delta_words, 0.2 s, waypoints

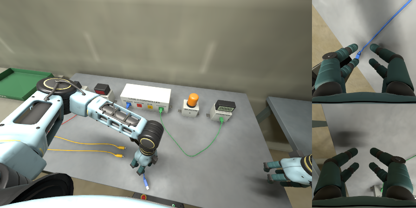R 428 497 73, 0 100 0, -98 0 20, 24, tips 19 -20 131, 19 20 131, -19 19 131, -19 -19 131. L -55 563 128, -18 97 -16, 65 24 72, 23, tips 19 19 131, 19 -20 131, -19 -19 131, -19 19 131. Base. Head 12 50. Camera 637, 0 77 64, 100 0 0

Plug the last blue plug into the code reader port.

R right 0 tipaway 0 open 1t500500500i500499500m500500500r500501500 L right 14 down 20 near 32 tipnear 1 cw 26 tipleft 3 open 1t500500500i500500500m500500500r500500500 B500500500 E499500
